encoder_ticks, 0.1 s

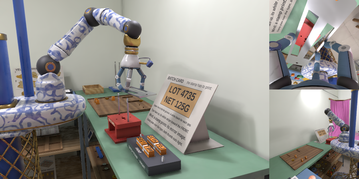R joints -12 43 -72 101 39 73 96, 392 -274 242, -9 2 -100, -97 -22 8, 74, tips 0 -64 146, 23 28 145, -23 28 144. Torso joints 579. Base. Camera 102 -1217 422, 31 93 -18, 95 -32 -3
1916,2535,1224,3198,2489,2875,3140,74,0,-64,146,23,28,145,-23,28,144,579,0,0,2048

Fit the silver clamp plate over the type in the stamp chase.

2007,2580,1238,3121,2515,2905,3139,59,0,-29,143,13,8,139,-13,8,138,579,0,0,2048
